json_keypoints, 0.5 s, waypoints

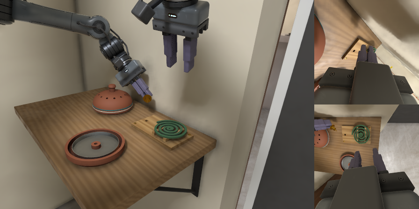R 589 -115 245, 31 17 -93, 21 -97 -11, 32. L 692 112 77, 24 -66 -71, 51 -54 67, 7. Base. Camera 243 -406 335, 64 66 -39, 73 -68 3
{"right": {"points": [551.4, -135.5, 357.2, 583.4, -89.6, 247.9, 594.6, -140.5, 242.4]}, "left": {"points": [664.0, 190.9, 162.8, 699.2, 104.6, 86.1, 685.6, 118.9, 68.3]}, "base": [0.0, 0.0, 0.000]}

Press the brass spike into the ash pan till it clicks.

{"right": {"points": [527.2, -64.2, 337.3, 583.0, 6.2, 253.5, 606.6, -39.5, 247.0]}, "left": {"points": [643.6, 209.0, 177.7, 668.8, 96.3, 143.5, 654.8, 99.2, 129.6]}, "base": [-0.2, 0.0, 0.000]}
